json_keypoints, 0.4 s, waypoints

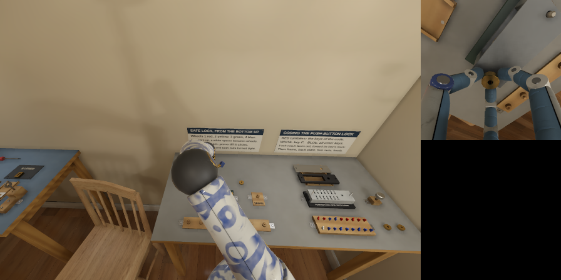R 517 187 86, -1 -1 -100, -99 -16 1, 25, tips 0 -21 147, 17 10 146, -18 10 147. Base. Camera 25 154 806, 77 3 -64, 4 -100 0
{"arm": {"points": [517.9, 187.6, 206.3, 539.2, 190.2, 86.1, 495.1, 183.2, 86.5], "thumb": [0.0, -20.7, 147.0], "index": [17.1, 9.9, 146.3], "middle": [-17.9, 10.1, 146.6]}, "base": [0.0, 0.0, 0.000]}

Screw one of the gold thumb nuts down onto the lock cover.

{"arm": {"points": [518.4, 187.9, 206.1, 545.0, 191.3, 85.7, 489.3, 181.9, 86.4], "thumb": [0.0, -26.9, 146.5], "index": [22.2, 12.9, 146.3], "middle": [-21.8, 12.3, 146.6]}, "base": [0.3, 0.0, 0.000]}
